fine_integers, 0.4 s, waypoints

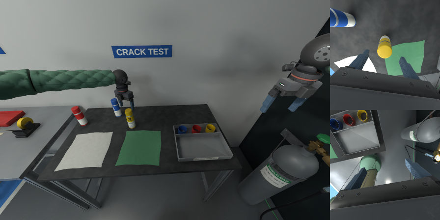R 480 -478 401, 0 0 -100, 0 -100 0, 110. L 790 214 203, 0 0 -100, -48 -88 0, 85. Base. Camera 147 -8 694, 77 -4 -64, -6 -100 0
48037,-47835,40128,-31414,12,38,11000,79033,21365,20331,-30422,7717,24,8484,0,0,0

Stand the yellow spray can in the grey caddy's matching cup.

48030,-47812,40146,-31426,11,38,11000,79052,21399,17065,-30428,7708,4,8484,-2,0,-1
